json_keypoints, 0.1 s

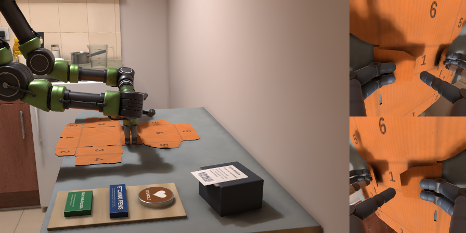R 567 -66 26, 0 54 -84, 0 -84 -54, 40, tips 0 -29 129, 12 28 131, -12 28 131. L 568 61 26, 0 -54 -84, 0 -84 54, 40, tips 0 29 130, 12 -28 131, -12 -28 131. Base. Camera 523 -1341 444, 15 95 -27, 99 -16 0
{"right": {"points": [567.3, -131.5, 126.7, 567.2, -41.1, 42.3, 567.5, -91.2, 9.8], "thumb": [0.0, -29.1, 129.3], "index": [11.5, 27.8, 130.6], "middle": [-11.5, 27.8, 131.4]}, "left": {"points": [567.7, 126.6, 126.6, 567.6, 36.3, 42.1, 567.6, 86.5, 9.6], "thumb": [0.0, 29.2, 129.6], "index": [11.5, -27.6, 130.5], "middle": [-11.5, -27.9, 131.2]}, "base": [0.0, 0.0, 0.000]}

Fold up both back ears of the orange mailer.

{"right": {"points": [567.6, -128.6, 135.0, 567.4, -40.4, 48.2, 567.7, -92.2, 16.7], "thumb": [0.0, -29.3, 129.4], "index": [11.5, 27.7, 130.7], "middle": [-11.5, 30.2, 131.8]}, "left": {"points": [567.6, 123.5, 134.7, 567.7, 34.9, 48.3, 567.8, 86.8, 16.5], "thumb": [0.0, 29.1, 129.7], "index": [11.5, -27.5, 130.6], "middle": [-11.5, -29.2, 131.7]}, "base": [-0.1, -0.1, 0.000]}
